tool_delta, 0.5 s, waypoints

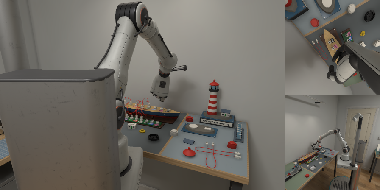R 115 355 1260, -7 39 92, -16 91 -39, 7, tips 25 46 155, 26 87 157, 9 62 106, -14 57 94, -30 55 84. Base. Camera 534, -1 29 96, 100 2 0

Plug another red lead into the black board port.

R535515508478473431501t500500500i500500500m500500500r500500499l500500500 B500501500
